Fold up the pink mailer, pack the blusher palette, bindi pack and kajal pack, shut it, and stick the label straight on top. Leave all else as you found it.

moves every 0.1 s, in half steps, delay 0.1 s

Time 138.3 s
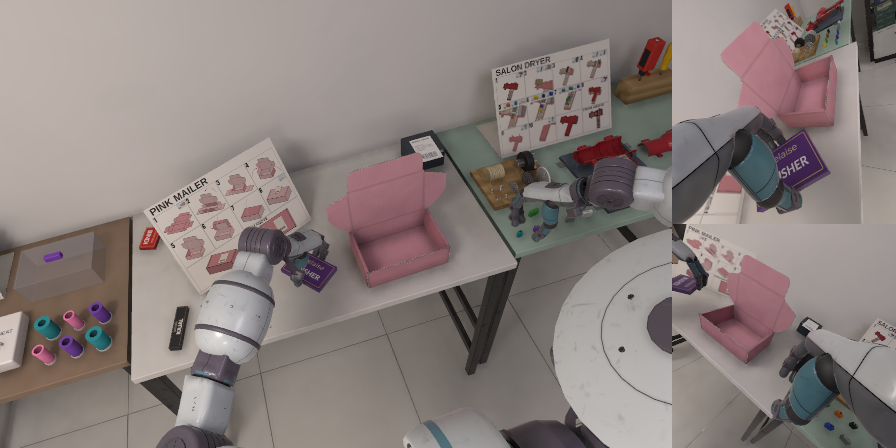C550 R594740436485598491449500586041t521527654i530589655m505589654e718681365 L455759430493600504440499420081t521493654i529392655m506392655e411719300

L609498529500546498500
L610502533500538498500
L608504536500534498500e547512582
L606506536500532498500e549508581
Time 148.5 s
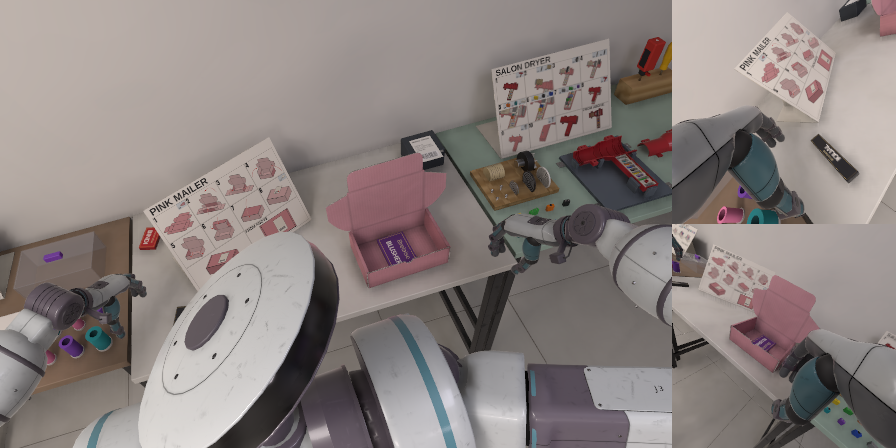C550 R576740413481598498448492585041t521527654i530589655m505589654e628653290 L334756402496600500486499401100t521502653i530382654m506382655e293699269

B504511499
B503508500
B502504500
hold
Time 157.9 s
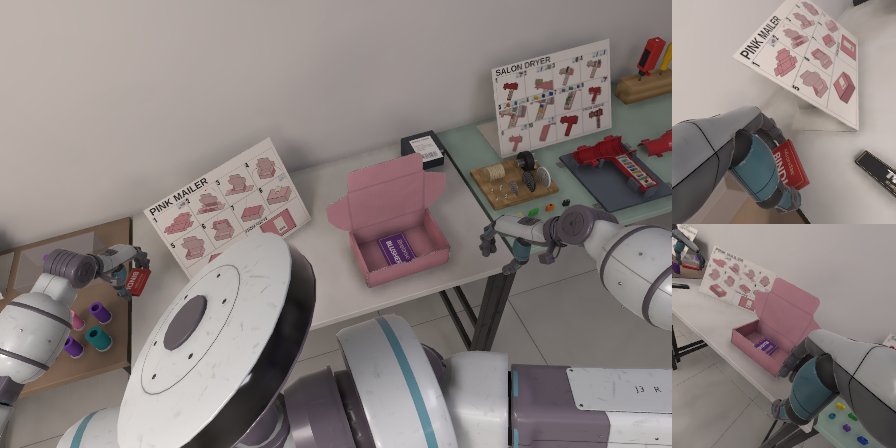C550 R571740413481598498448491585041t521527654i530589655m505589654e623653290 L328763429492600502481500402080t521492653i530391654m506391655e295718294

L609488419497524497500
L621488445498526498500
L630490467498526498500
L636494493497526497500
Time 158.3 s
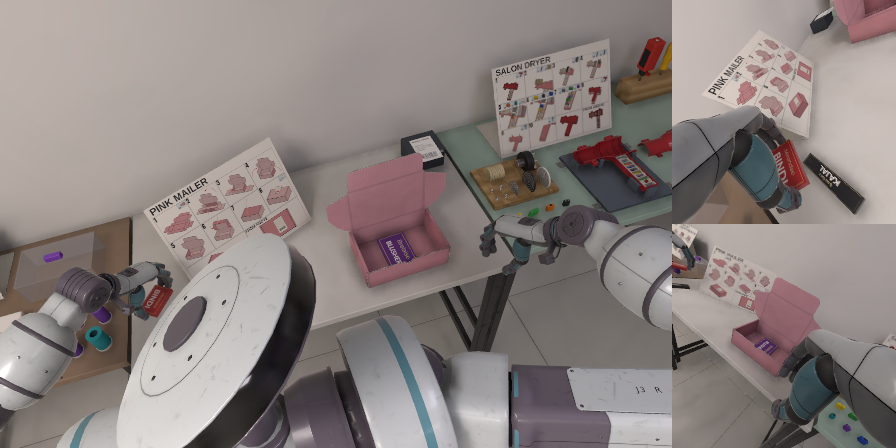C550 R571740413481598498448491585041t521527654i530589655m505589654e623653291 L351760412492600503465500406080t521492653i530391654m506391655e293715286

L638496511497526497500
L638496521500526498500
L636496523500524500500e549548600
L634496524500524500500e553542603
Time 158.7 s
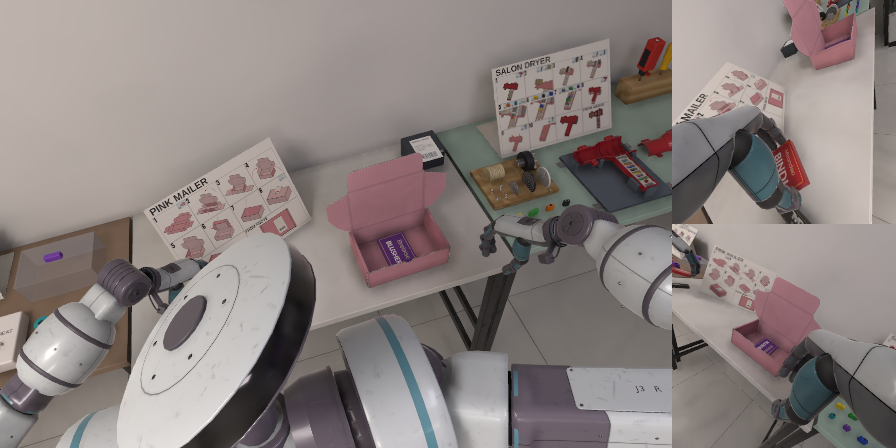C550 R571740413481598498448492585041t521527654i530589655m505589654e623653291 L376759413494600504450500413080t521492653i530391654m506391655e300725301

L634496524500526498500t502492500
L634496524500526498500
L634496524500524500500
L634496524500524500500
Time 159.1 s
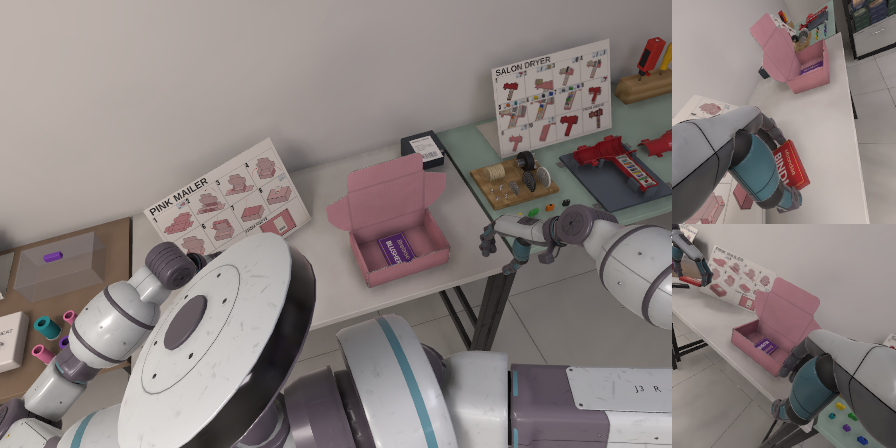C550 R571740413481598498448492585041t521527654i530589655m505589654e623653291 L408758418495600505433500425080t522492653i530391654m506391655e313734323

L635496526500524498500
L633498526500522498500
L629498529502522500500t499492500
L619498529502520500500
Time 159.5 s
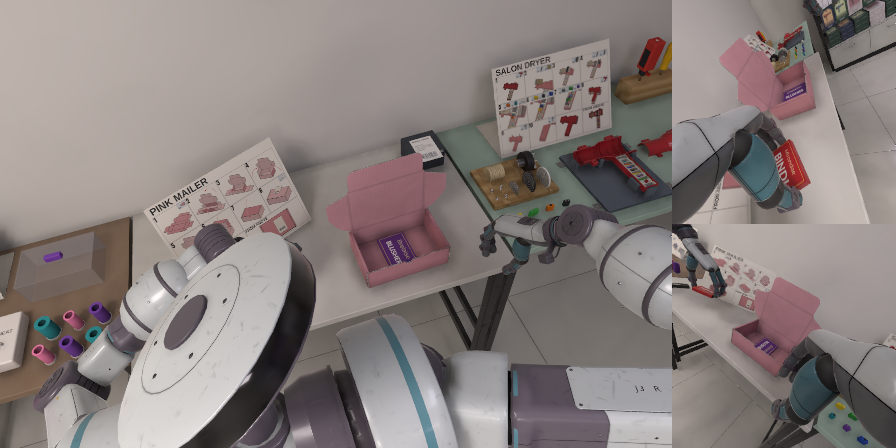C550 R571740413481598498448492585041t521527654i530589655m505589654e623653291 L437757424496600505422499438080t523492653i530391654m506391655e331739344

L611500531502518498500
L605502532502516498500
L603504533502514498500
L604504535502514500500e582488556
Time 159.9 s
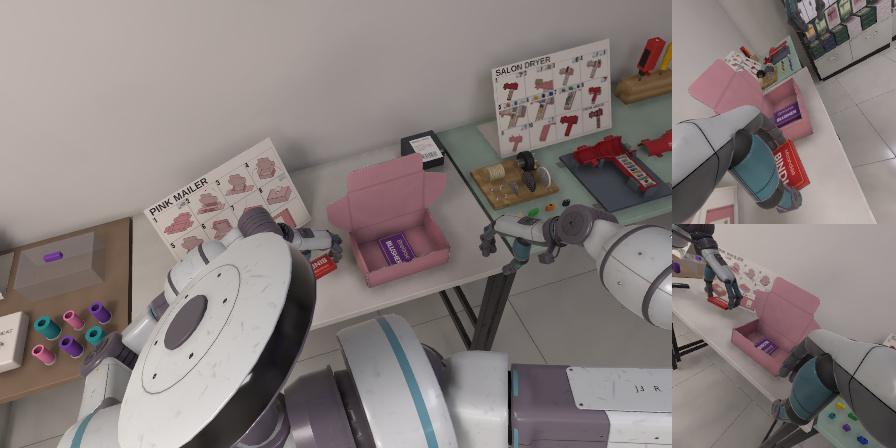C550 R572740413481598498448492585041t521527654i530589655m505589654e623653291 L458757430496600505414500448080t522492653i530391654m506391655e350739359

L604504536502514500500
L605502538502516498500
L604506536500514498500
L603504539502514498500
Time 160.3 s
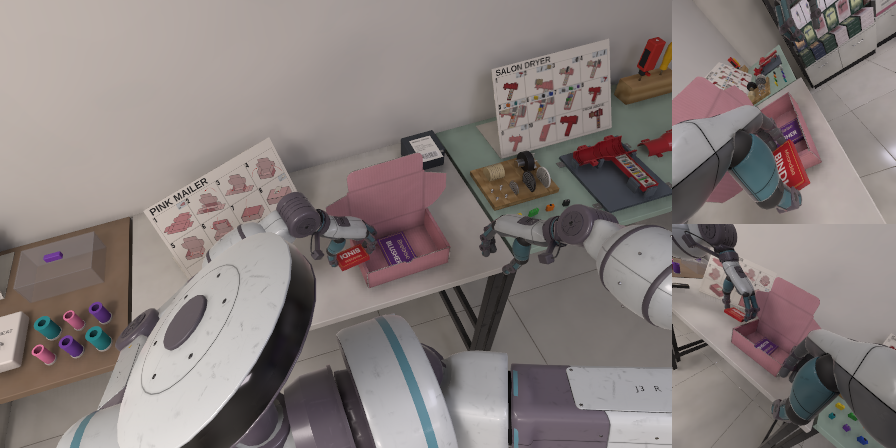C550 R572740413481598498448492585041t521527654i530589655m505589654e623653291 L483758438497600506409499459080t522492653i530391654m506391655e369736371

L599506540502512500500e589474540
L589508544502508500500e568446547
L578510548e548422553
L562510548e537416547
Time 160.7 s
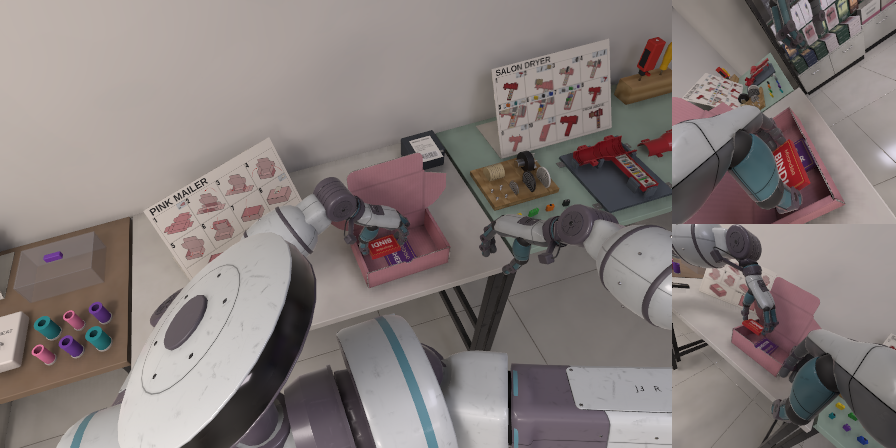C550 R572740413481598498448492585041t521527654i530589655m505589654e623653291 L505760447497600506405499468080t522492653i530391654m506391655e387729381

L548510541e532430536
L526504525e516460519
Le501488506
L498500500
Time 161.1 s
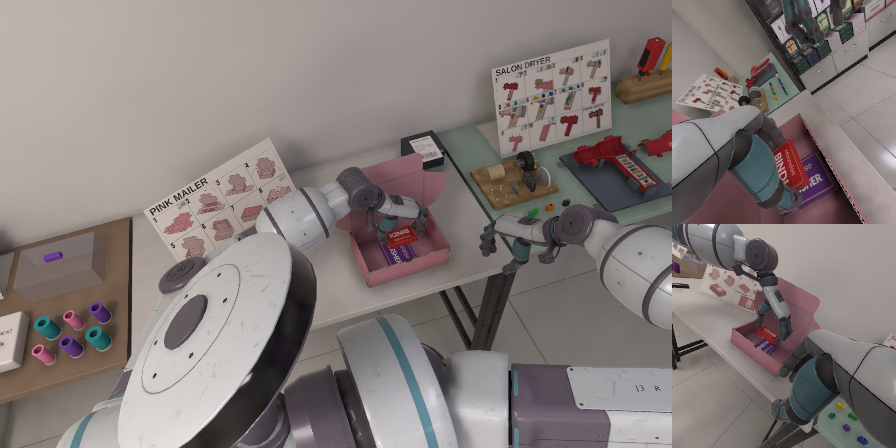C550 R572740413481598498448492585041t521527654i530589655m505589654e623653291 L516762455497600506405499468080t522492653i530391654m506391655e395714389

L496498501502500498500
L498504502
L498524511e498494502
L496542519e500482508
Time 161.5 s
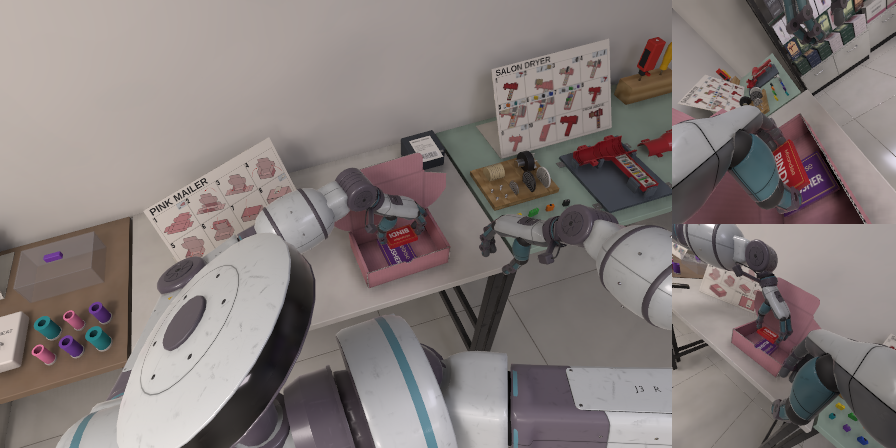C550 R571740413481598498448492585041t521527654i530589655m505589654e623653291 L515762455498600507405500468080t522492653i530391654m506391655e394715389

L495554522e500476510
L495558513e503488505
L497556507e505508497
L498552502
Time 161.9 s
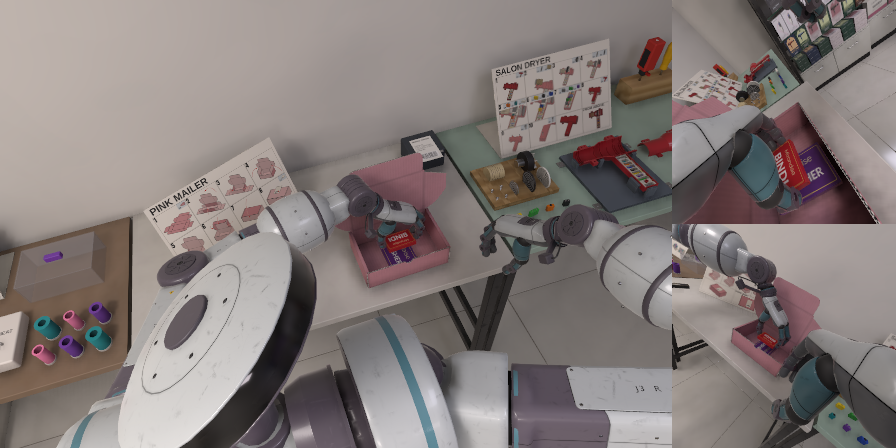C550 R572740413481598498448492585041t521527654i530589655m505589654e623653291 L515772459498600507405500468080t522492653i530391654m506391655e395711390

L500540500
L500526502
L500514500
hold
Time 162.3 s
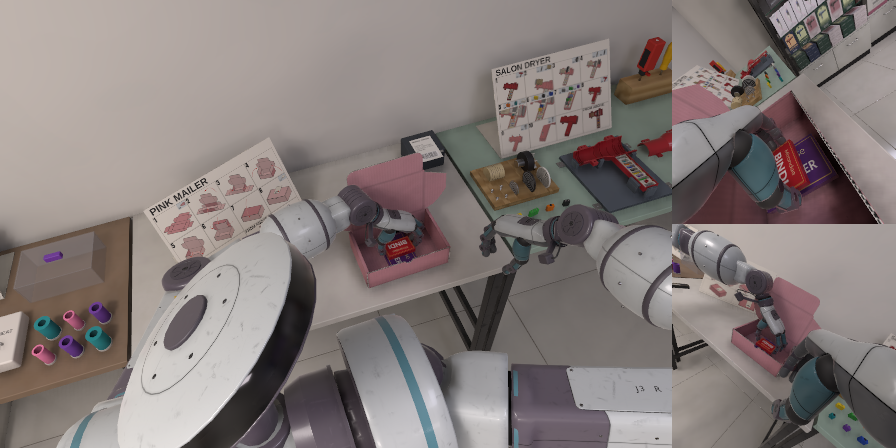C550 R571740413481598498448492585041t521527654i530589655m505589654e623653291 L515781459498600507405500468080t522492653i530391654m506391655e396715389

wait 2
Lt500494500i499505500m500502499
Lt500498500i500502500m500501500
Lt500501500i500499500m500499500
hold
Lt500501500i500499500m500499500
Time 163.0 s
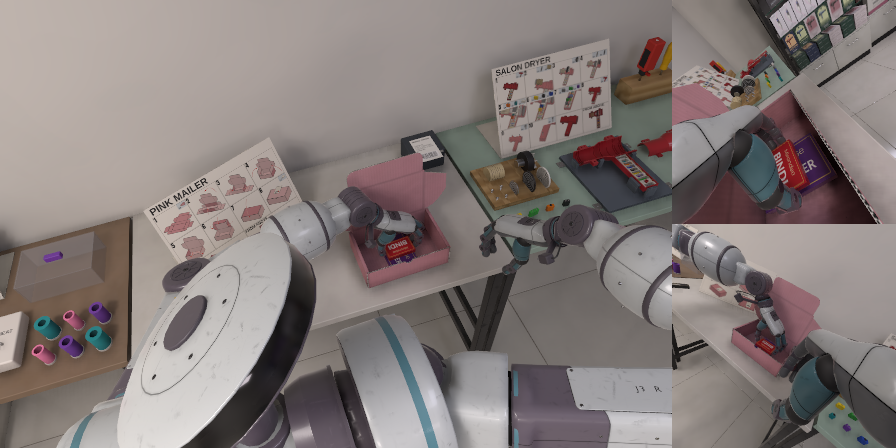C550 R571740413481598498448492585041t521527654i530589655m505589654e623653291 L515782459498600507405501468083t521493653i529390654m506390655e396716388

L500494500t500501500i500499500m500499500
L500466500t500503500i500497500m500497500
L500434498t500507500i500494500m500494500
L497412486t500507500i500493500m500493500e477454515
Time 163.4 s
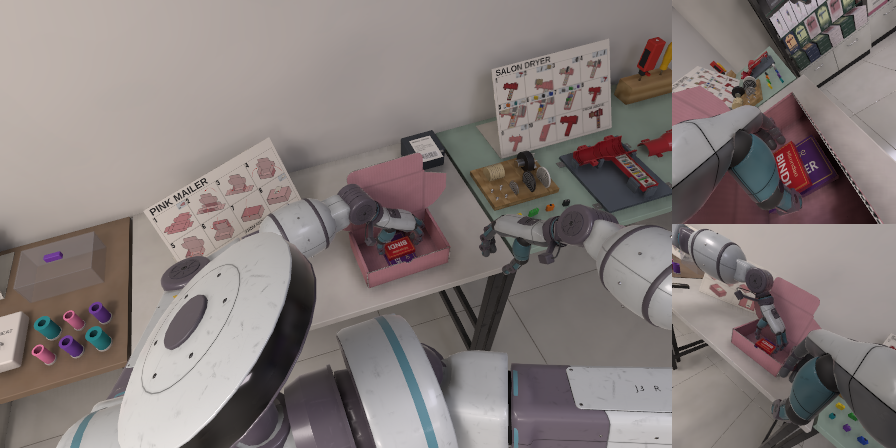C550 R571740413481598498448492585041t521527654i530589655m505589654e623653291 L515777459498600507405500468087t521496653i529388654m506388655e396715389

L489412470e464454514
L475432442m500498500e444468504
L460458419
L436474414498500500500
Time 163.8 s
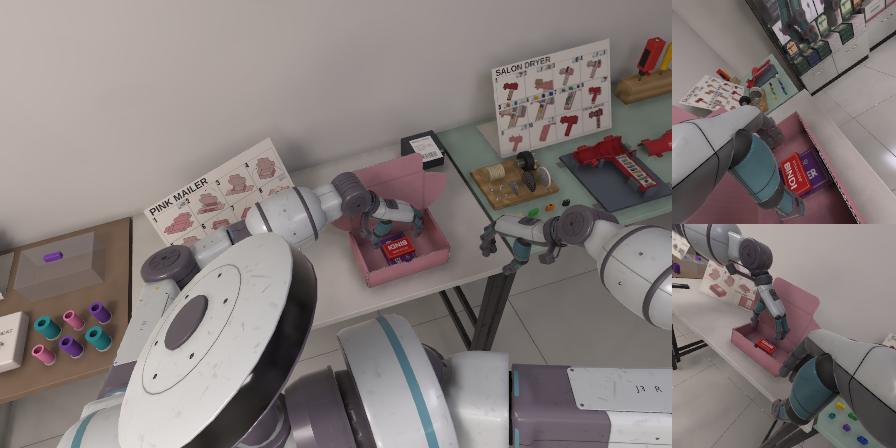C550 R572740413481598498448491585041t521527654i530589655m505589654e623653291 L511761450498600507405501468099t521502653i529382654m506382655e387706391

L411482423496498501500
L389488441494498499500e382500465
L373494454494498499500e376498456
L364496460492496500500e375496445
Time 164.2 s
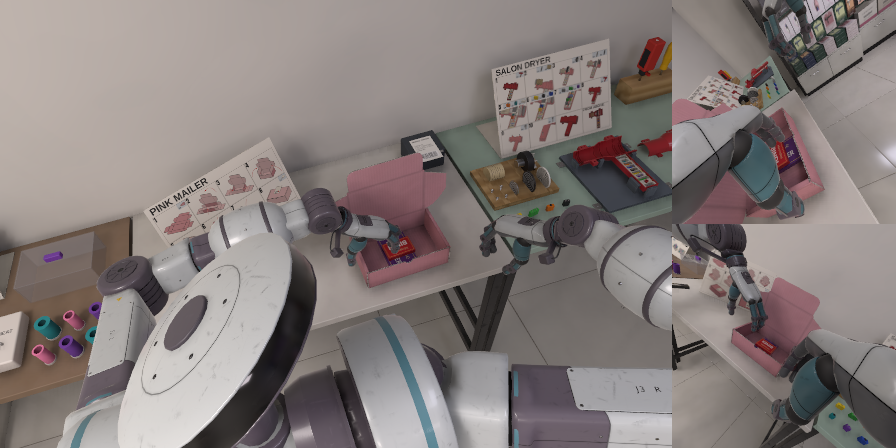C550 R572740413481598498448491585041t521527654i530589655m505589654e623653291 L492757435499600506406501467100t521502653i529382654m506382655e365706385

L364496460492496500500e380496436
L365496462494498499500e383492432
L365498462494498499500e387492424
L365500464494500499500e392490419
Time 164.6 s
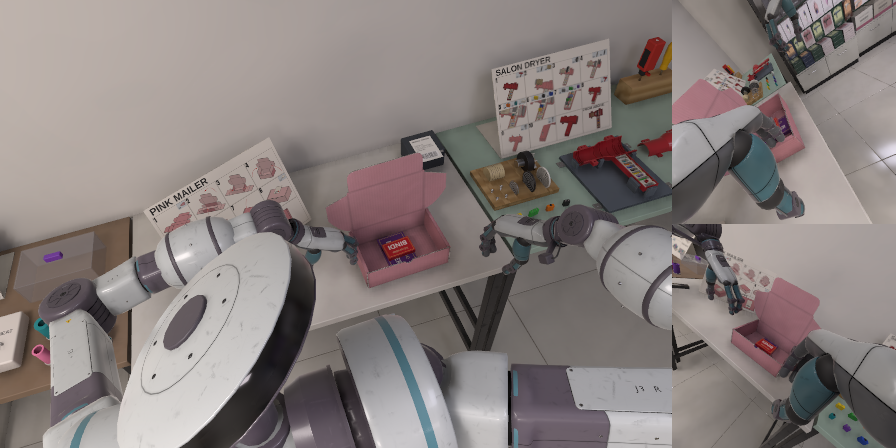C550 R571740413481598498448491585041t521527654i530589655m505589654e623653291 L464756426500600503406501465100t521502653i529382654m506382655e339705372

L364500466496506501500e399484414
L364506466498512500500e407484412
L364506468498514502500
L364508468498518502500
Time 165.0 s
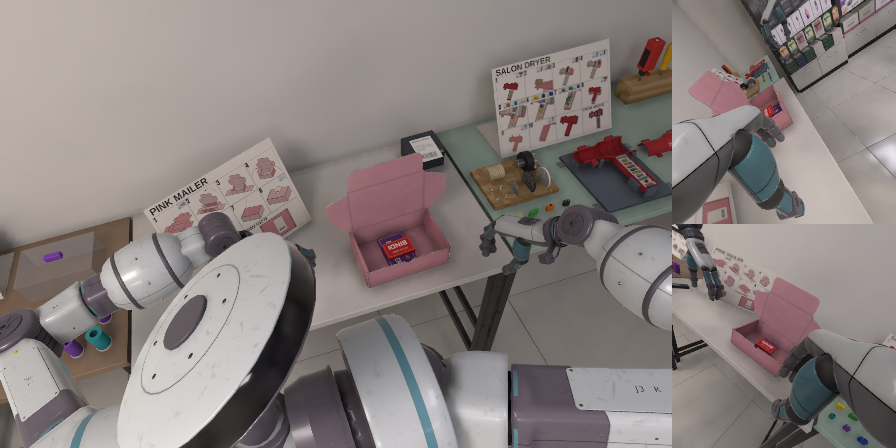C550 R571740413481598498448491585041t521527654i530589655m505589654e623653290 L435756419500600503405501470100t521502653i529382654m506382655e317703354

L363508471500520502500
L362510469502520502500e438482405
L364510468502520502500e445478408
L364508470500518502500e452478412
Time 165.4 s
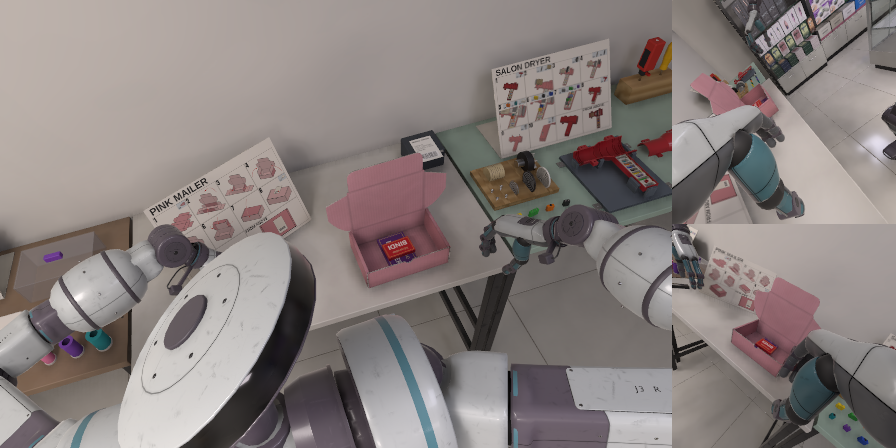C550 R571740413481598498448491585041t521527654i530589655m505589654e623653290 L407758412499600505401500483100t521502653i529382654m506382655e302700334

L365512472501518504500e461482416
L368520478501516504500e469488425
L376530484500512502500e476492436
L386546492e485500450
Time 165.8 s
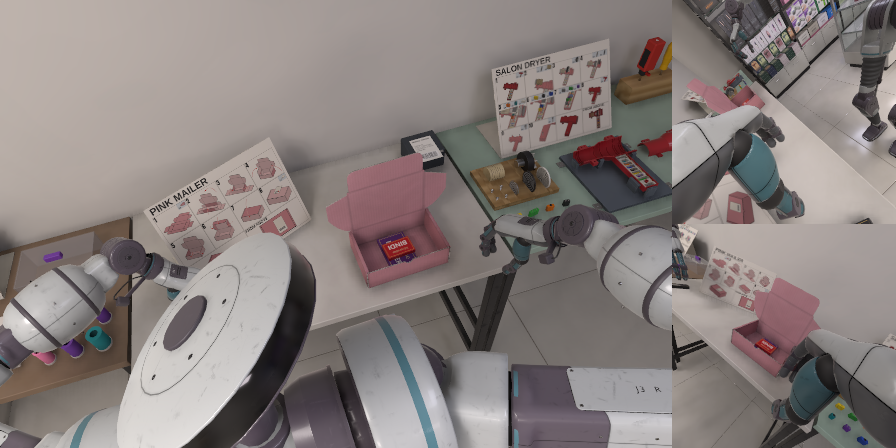C550 R572740413481598498448491585041t521527654i530589655m505589654e623653290 L379760407499600507400499495100t521502653i529382654m506382655e293696315

L396550502498504500500e490504463
L415546504e495504477
L437542502498500502500
L464518504
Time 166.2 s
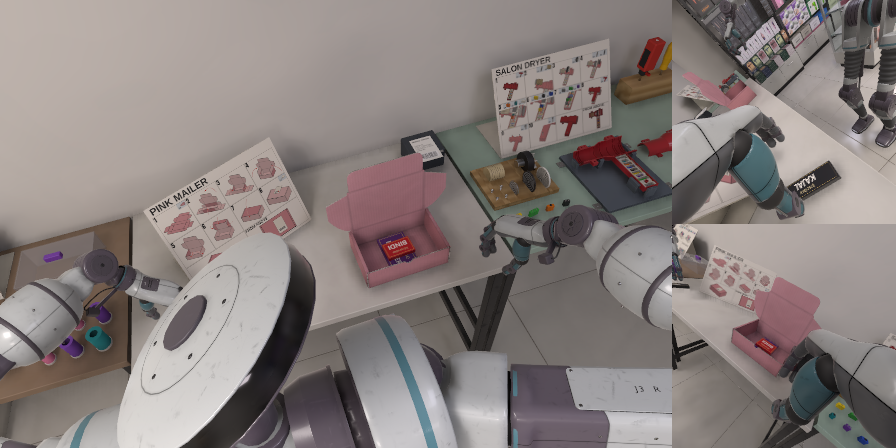C550 R571740413481598498448492585041t521527654i530589655m505589654e623653291 L359770406499600507400499498100t521502653i529382654m506382655e291697307

hold
L500502500
hold
L500506500t500498500i500503500m500502500
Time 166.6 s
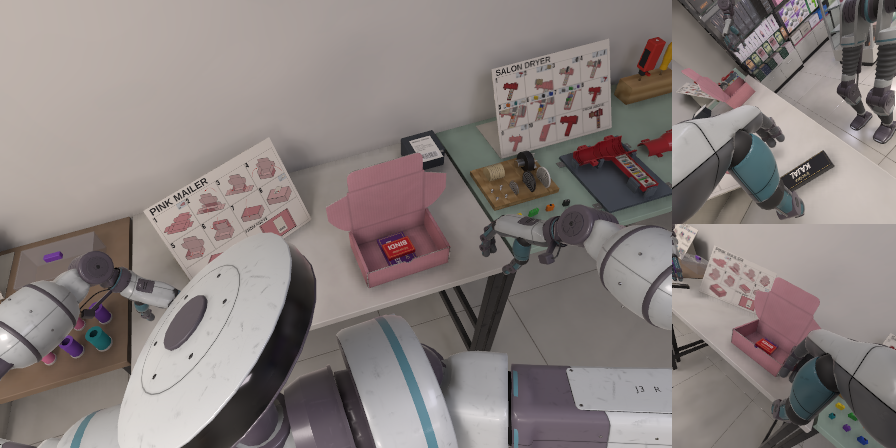C550 R572740413481598498448492585041t521527654i530589655m505589654e623653291 L356772407498600507400498498100t521502653i529382654m506382655e290697306

L500524498500502500500t500494500i500507500m500505500
L499548496t500491500i500510500m500508500
L497558497500502500500t500490500i500510500m500510500
L497554497502504500500t500489500i500510500m500511500
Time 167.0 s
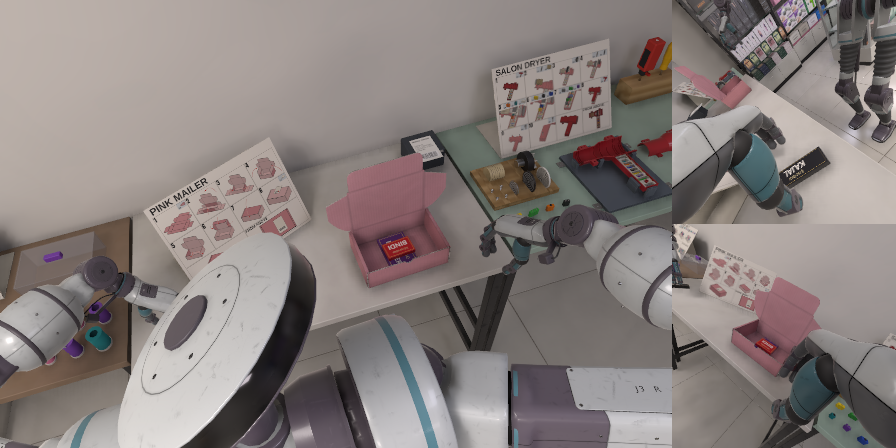C550 R571740413481598498448492585041t521527654i530589655m505589654e623653291 L356779406498600507400498499085t522495653i529391654m506389655e291699306

L500542498t500489500i500510500m500511500
L500530498t500490500i500506500m500505500
L500514500t500497500i500505500m500505500e501498504
L500506500t500498500m500504500
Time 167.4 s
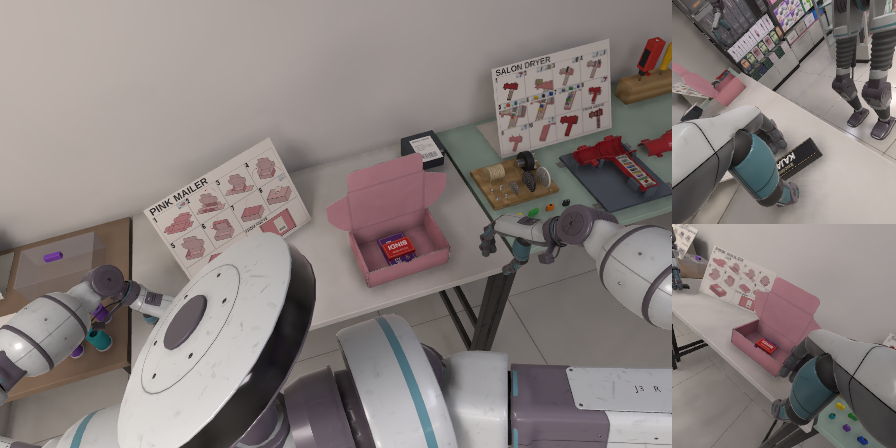C550 R571740413481598498448492585041t521527654i530589655m505589654e623653291 L355786406499600507400499500061t522482653i529401654m506400655e292703306

Lt500501500i501501501m500501500
Lt500496499i500504500m500501499
Lt500494500i500505500m500502500
Lt500492499i500507499
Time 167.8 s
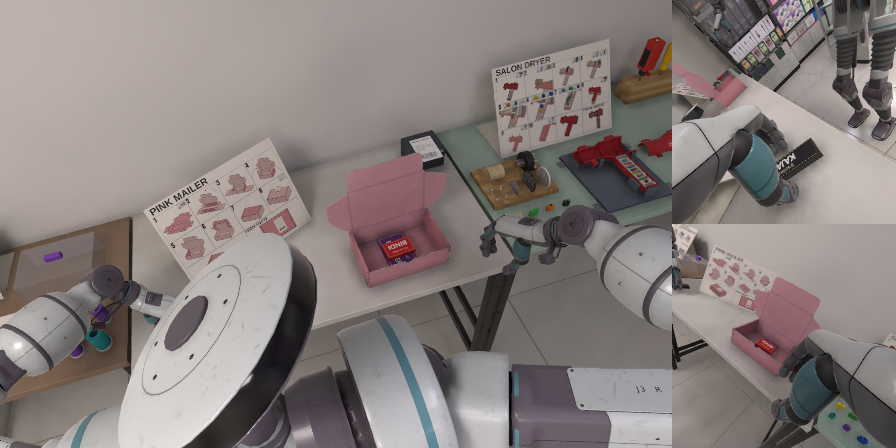C550 R572740413481598498448492585041t521527654i530589655m505589654e623653291 L356786406499600507400499500057t522480653i530402654m506402654e292702307

Lt500493500i500508500m500503500
Lt500494499i500508499m500504499
Lt500495500i500507500m500504500
Lt500495500i500507500m500504500
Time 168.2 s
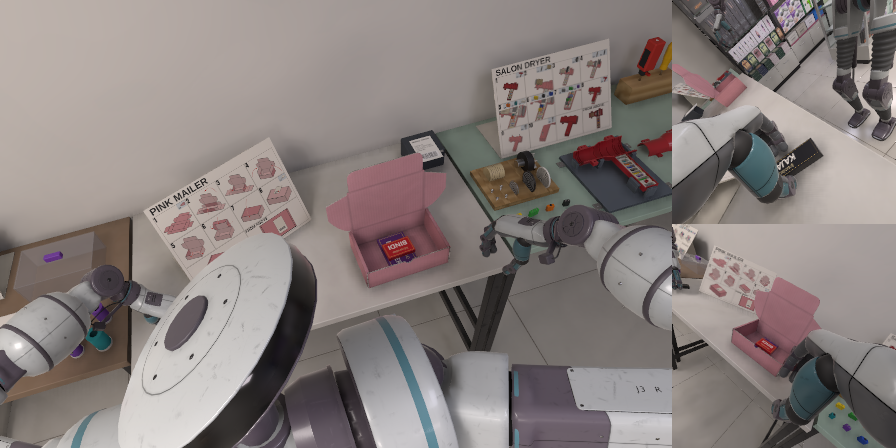C550 R572740413481598498448492585041t521527654i530589655m505589654e623653291 L356786406499600507400499500046t522472652i529407654m506406654e292702307

Lt500496500i500506500m500504500
Lt500496499i500507499m500504499
Lt500496499i500507499m500504499
Lt500496500m500503500
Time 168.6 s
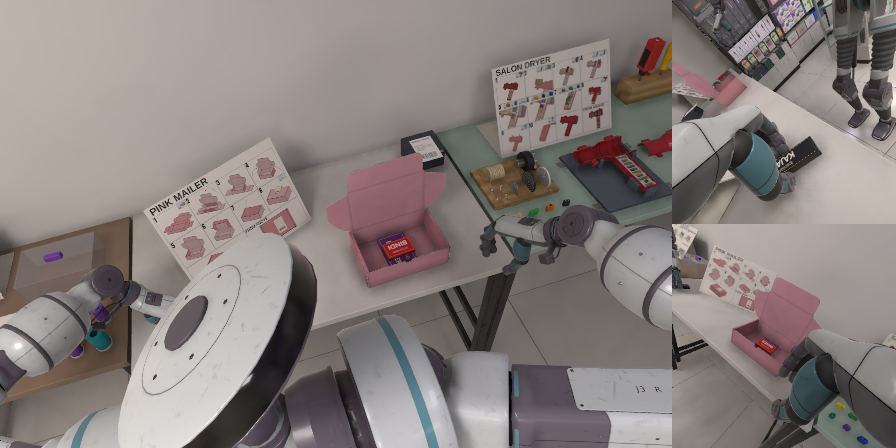C550 R572740413481598498448492585041t521527654i530589655m505589654e623653291 L356786406499600507400499500033t522467652i529414654m506412654e292702307

Lt500497500m500502500
Lt500497500i500505500m500502501
Lt500496499m500503500
Li500506499
Lt500495499i500506499m500503499
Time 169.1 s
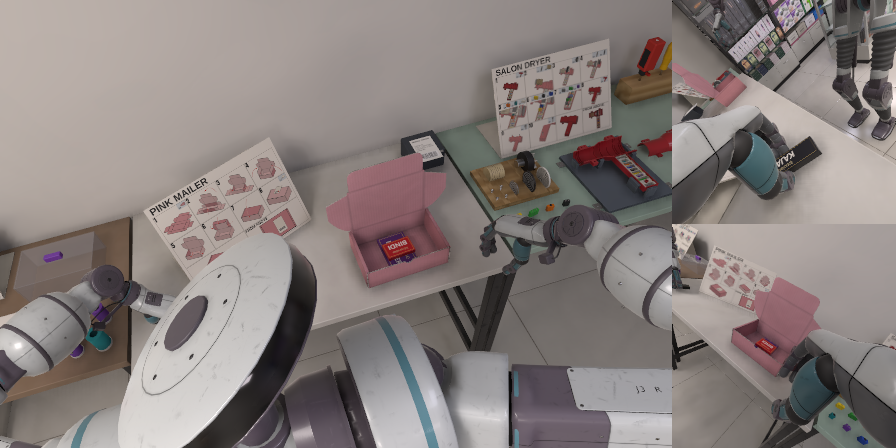C550 R572740413481598498448491585041t521527654i530589655m505589654e623653291 L356786406499600507400499500029t522465652i529416654m506415654e292702307

hold
Lm500502500
Lt500494499i500506499
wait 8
L498504498
L498490500
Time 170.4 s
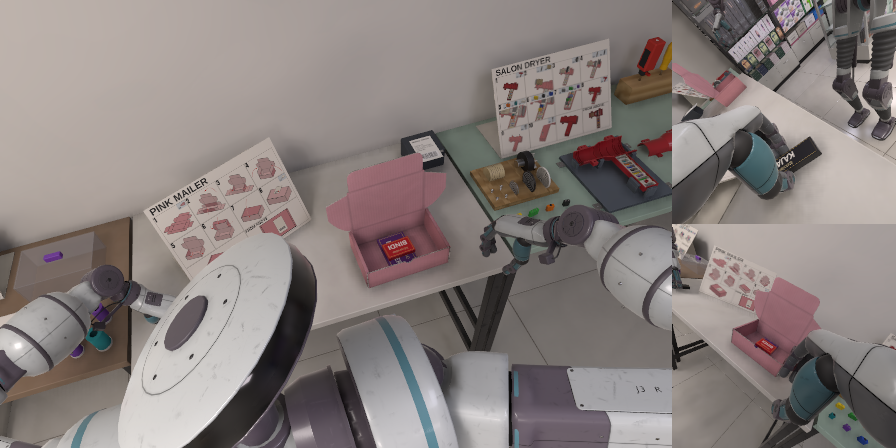C550 R572740413481598498448492585041t521527654i530589655m505589654e623653291 L356786406499600507400499500028t522465652i529416654m506416654e292702307

L498472500
L502456500
L503450497t501493499i500506499m500503500
L512434497498494500500
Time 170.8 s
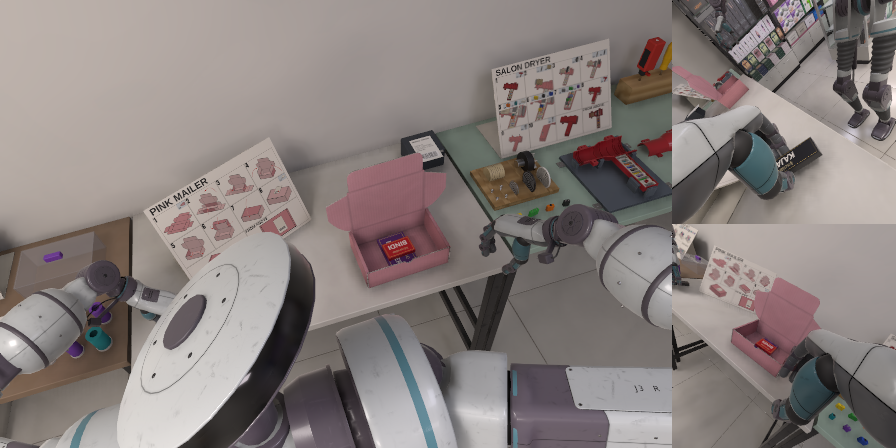C550 R571740413481598498448492585041t521527654i530589655m505589654e623653291 L356780406499600508400499500028t521465652i529417654m506416654e291701306

L520420500498488500500
L536420504500474500500e490466490
L547430510500462498500
L545446511499460496500t502492498i500506499
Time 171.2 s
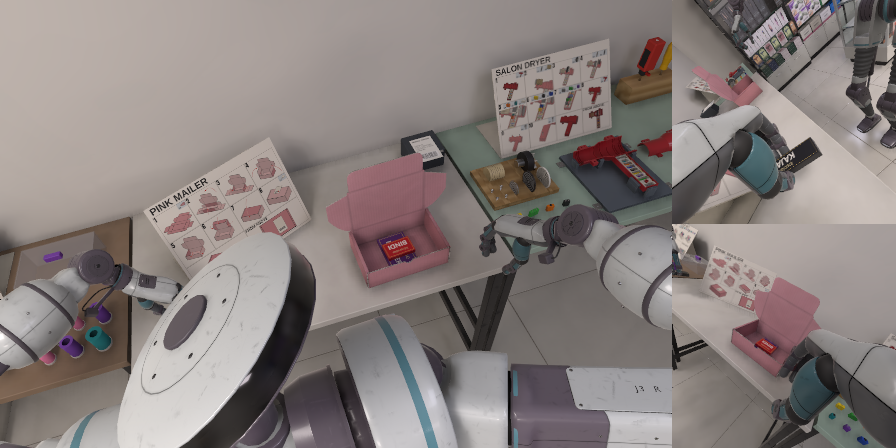C550 R571740413481598498448492585041t521527654i530589655m505589654e623653291 L361764406497600507401498486028t522466653i529418654m506417655e290695304

L539460510501468496500
L522480505502482498500
hold
hold
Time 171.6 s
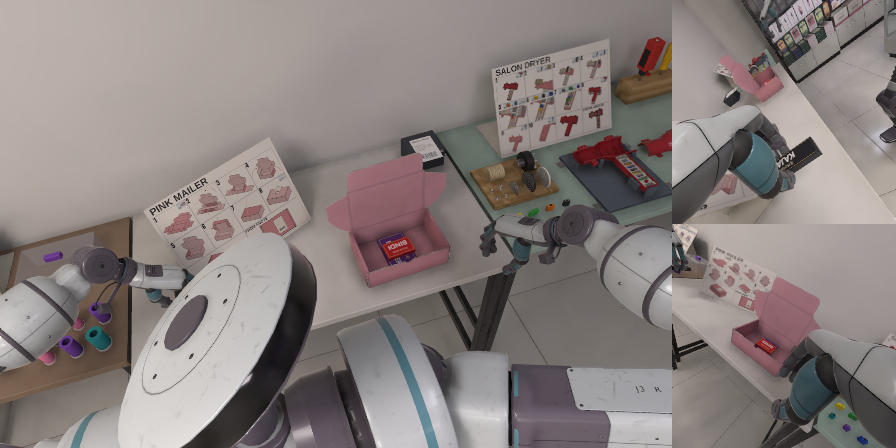C550 R572740413481598498448491585041t521527654i530589655m505589654e623653291 L368757408498600507405500467028t522465653i530417655m506417655e289692303

L500500500
hold
L500500500 B500498500
B499496500
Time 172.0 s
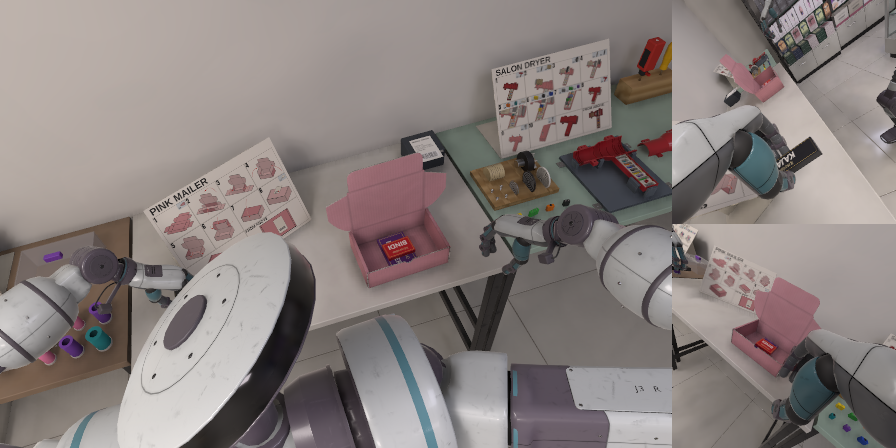C550 R571740413481598498448492585041t521527654i530589655m505589654e623653291 L368757408498600507405500468028t522465653i530417655m506417655e289692303

B498493500
B498489500
B498486500
B497483500
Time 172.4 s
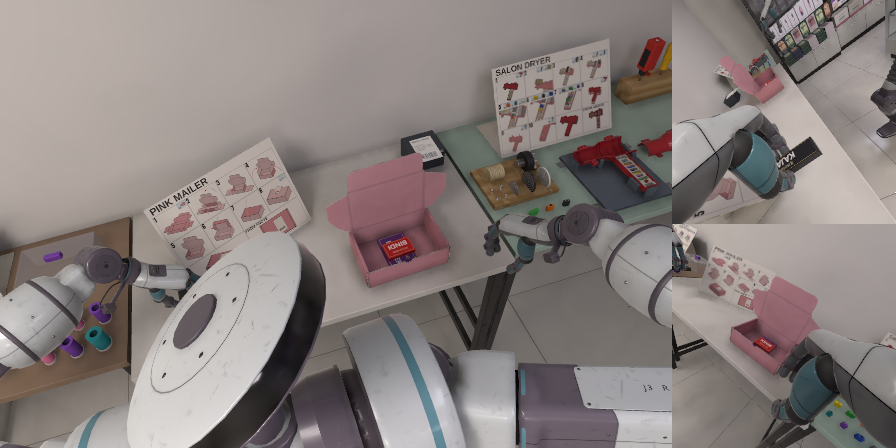C550 R575740413481598498448492585041t521527654i530589655m505589654e625653291 L371757408498600507405500468028t522465653i530417655m506417655e292692303

B496480500
B495478500
B495475500
B495473500
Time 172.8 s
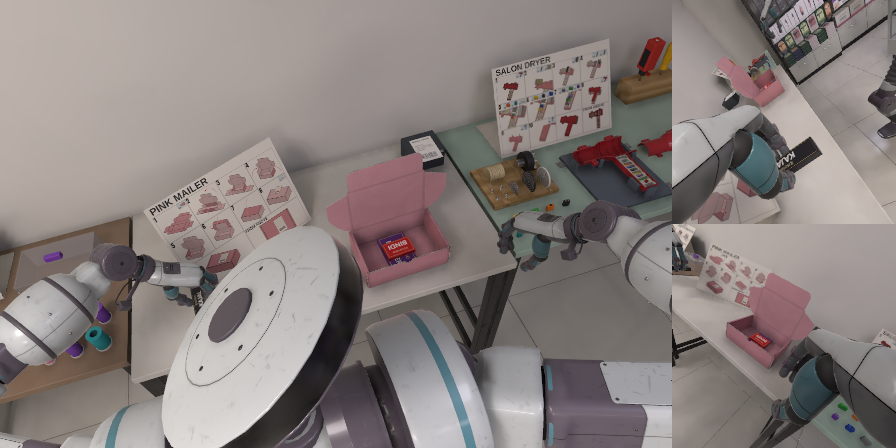C550 R584740414481598498448492585041t521527654i530589655m505589654e634653292 L380757409498600507405500468028t522465653i530417655m506417655e300692304

B495470500
B494468500
B493466500
B493465500
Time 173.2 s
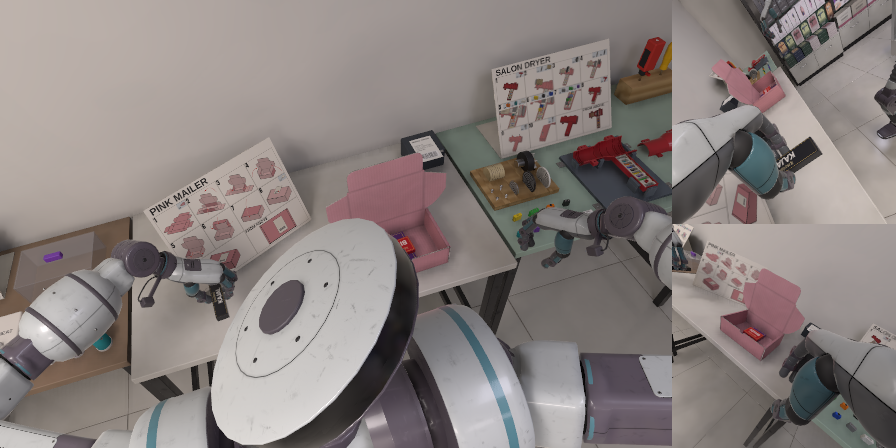C550 R595740416481598498448492585041t521527654i530589655m505589654e646653293 L391757411498600507405500468028t522465653i530417655m506417655e312692305

B493464500
B493462500
B493461500
B493460500
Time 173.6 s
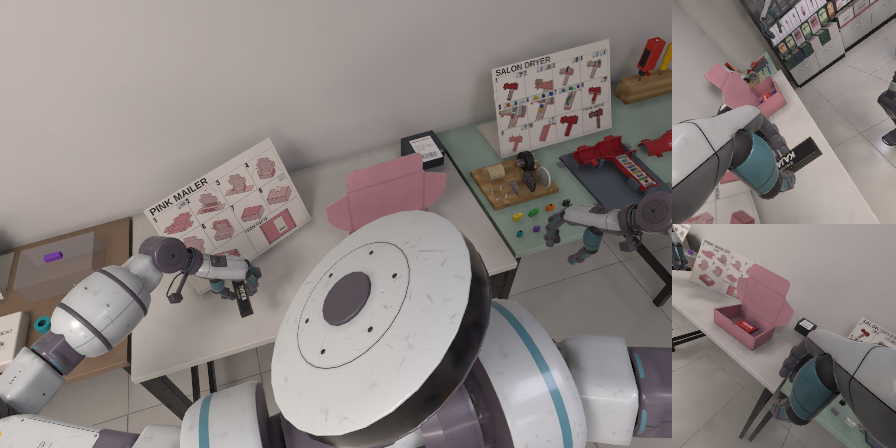C550 R611740417481598498448492585041t521527654i530589655m505589654e662653295 L407757412498600507405500468028t522465653i530417655m506417655e328692307

B492460500
B492459500
B492459500
B492460500
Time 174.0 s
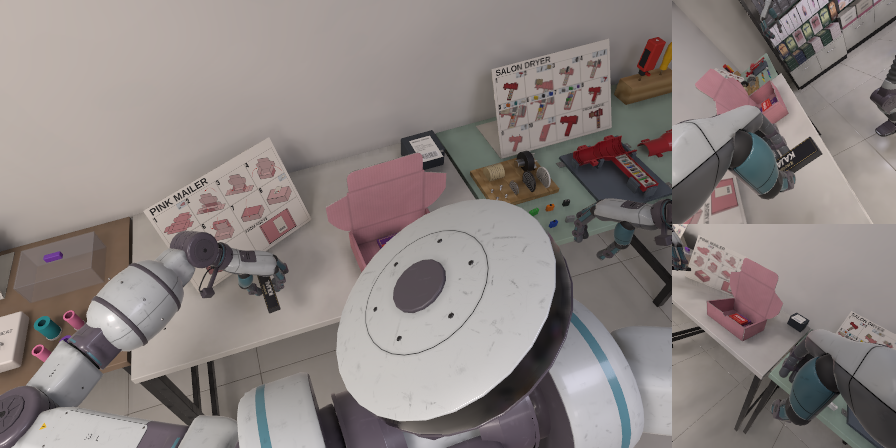C550 R628740419481598498448492585041t521527654i530589655m505589654e679653297 L425757414498600507405500468028t522465653i530417655m506417655e345692309

B492461500
B493461500
B493462500
B493463500
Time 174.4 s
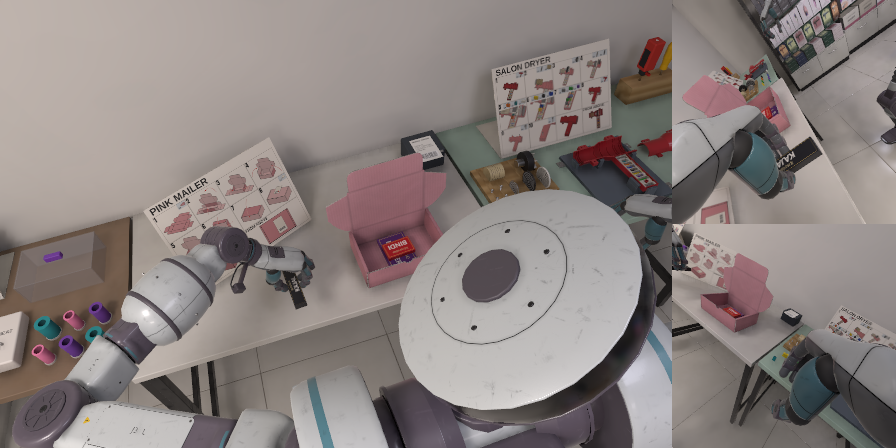C550 R647740421481598498448492585041t521527654i530589655m505589654e696653298 L444757416498600507405500468028t522465653i530417655m506417655e363692310

B493465500
B494466500
B494468500
B494470500
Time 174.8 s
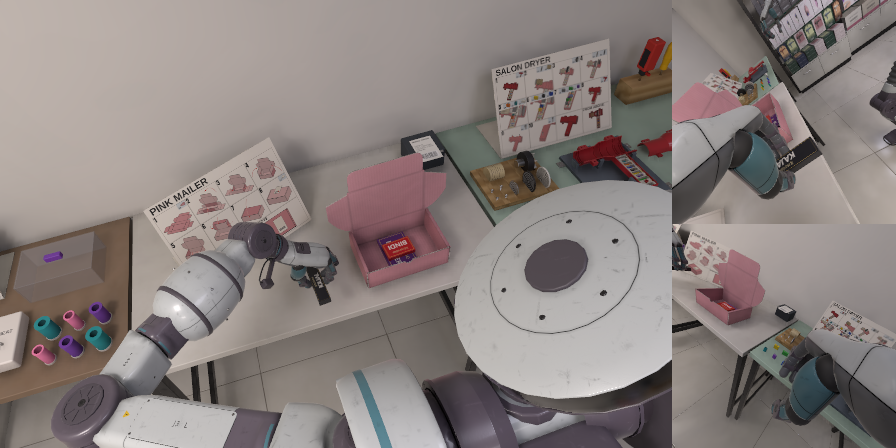C550 R663740423481598498448491585041t521527654i530589655m505589654e712653300 L459757418498600507405500468028t522465653i530417655m506417655e378692312

B495473500
B495475500
B496478500
B496480500
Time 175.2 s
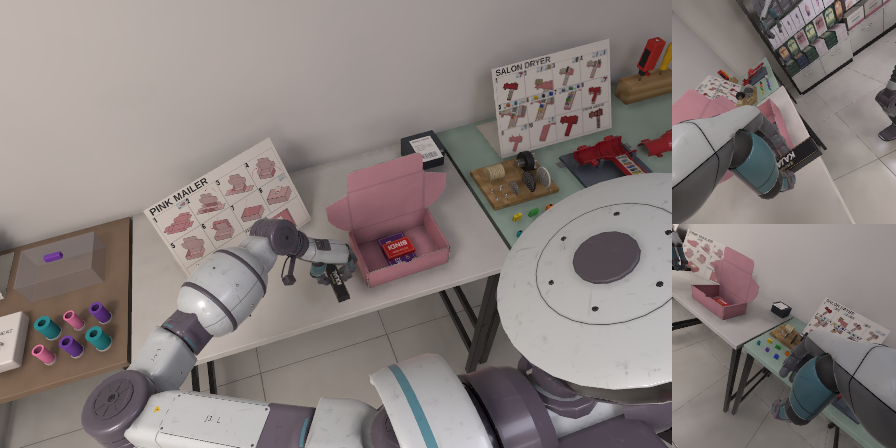C550 R674740424481598498448492585041t521527654i530589655m505589654e724653301 L470757419498600507405500468028t522465653i530417655m506417655e390692313

B497483500
B497486500
B498489500
B499492500
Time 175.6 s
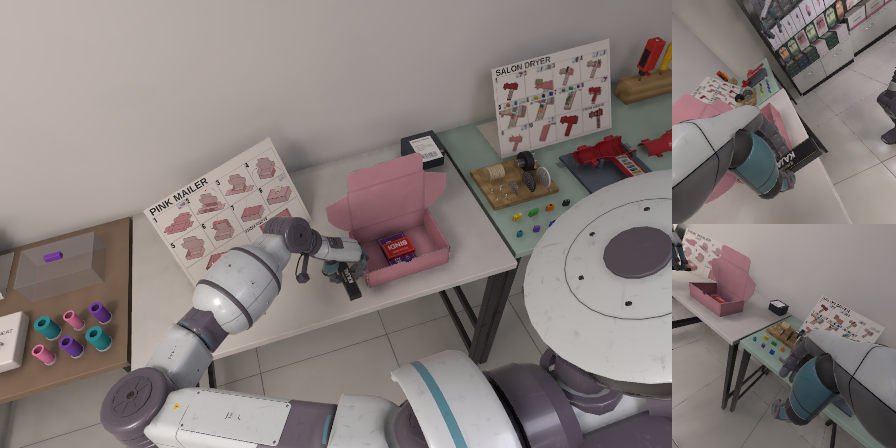C550 R681740425481598498448491585041t521527654i530589655m505589654e731653302 L477757420498600507405500468028t522465653i530417655m506417655e398692314

B499496500
hold
hold
Lt500492498i500507498
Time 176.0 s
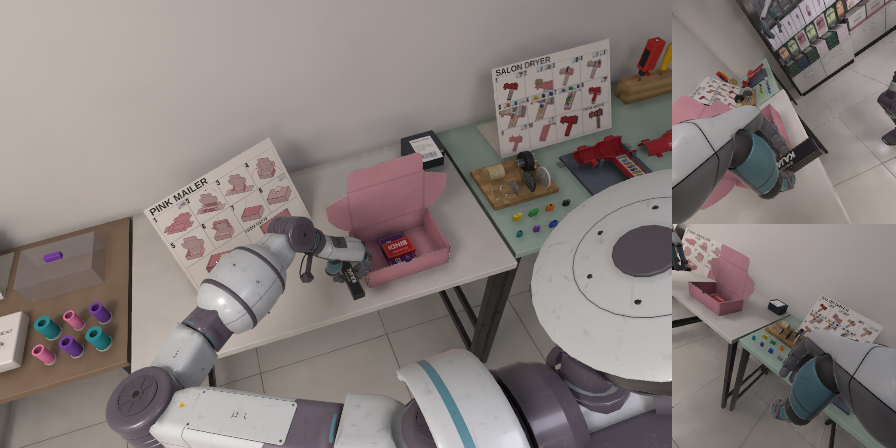C550 R683740425481598498448492585041t521527654i530589655m505589654e734653302 L479757420498600507405500468028t522465653i530417655m506417655e400692314

hold
hold
L521502522
L542504542
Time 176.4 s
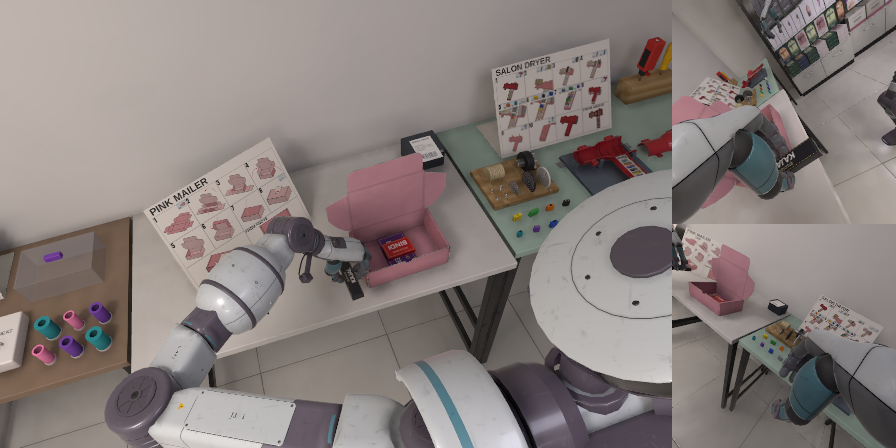C550 R682740425481598498448492585041t521527654i530589655m505589654e734653302 L479757420498600507405500468028t522466653i530418654m506417655e400692314

L558506559
L564506568
L569508571e536516588
L569508571e540512588
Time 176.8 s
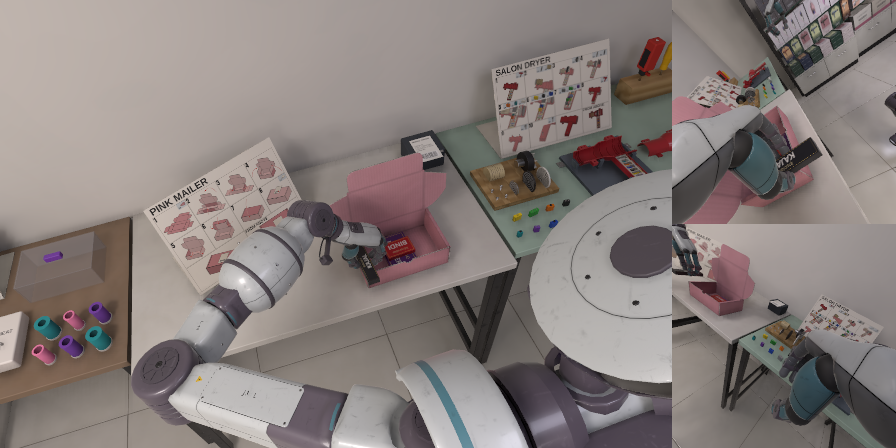C550 R682740425481598498448492585041t521527654i530589655m505589654e734653302 L491758433498600506405500468028t522466653i530418654m506417655e405696329

L568506567e543512583
L567506563e543514576
L566510557e544514570
L563510552
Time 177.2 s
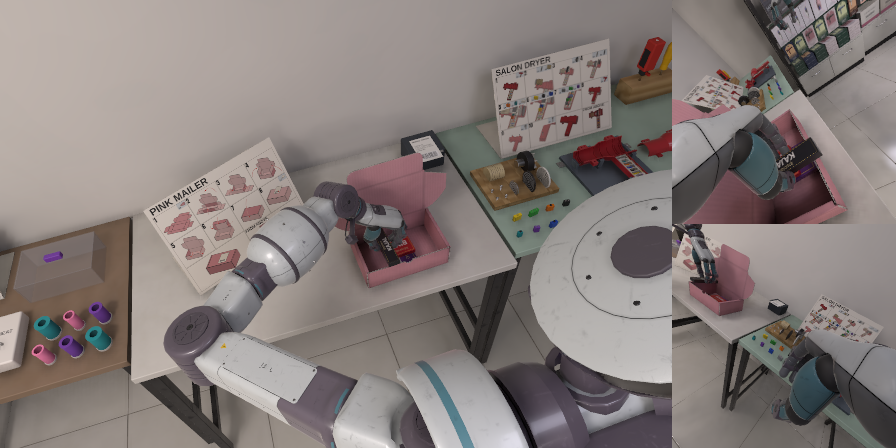C550 R682740425481598498448492585041t521527654i530589655m505589654e734653302 L506760447498600506405500468028t522466653i530418654m506417655e414699347

L553508544502500502500
L542508532
L526504517
hold
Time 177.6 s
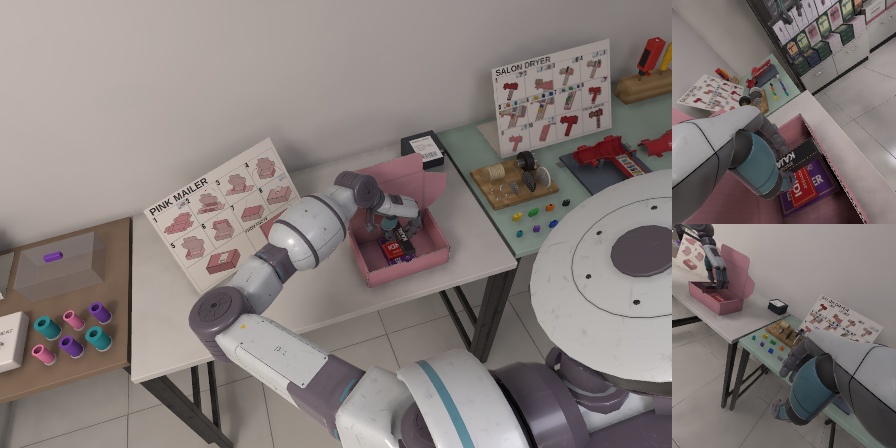C550 R683740425481598498448492585041t521527654i530589655m505589654e734653302 L516762455498600506405500468028t522466653i530418654m506417655e422702359

hold
hold
hold
hold
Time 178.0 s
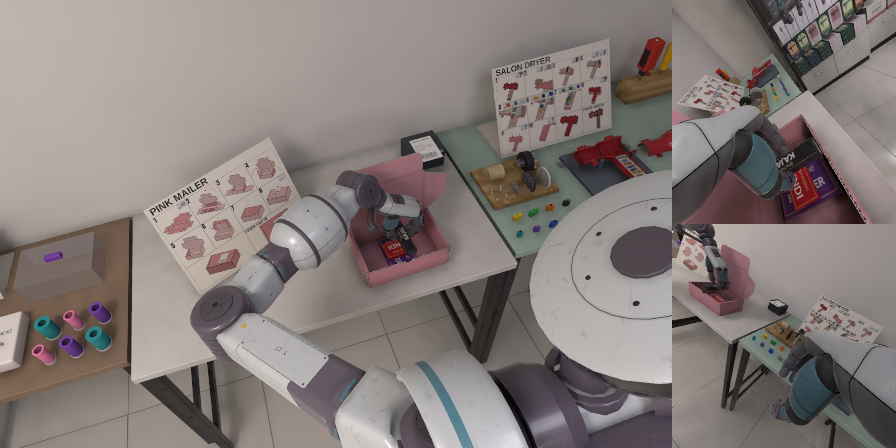C550 R682740425481598498448492585041t521527654i530589655m505589654e734653302 L517762455498600507405500468028t522466653i530418654m506417655e423702359

L492516512
L482534520
L484548520
L489550517e509518504
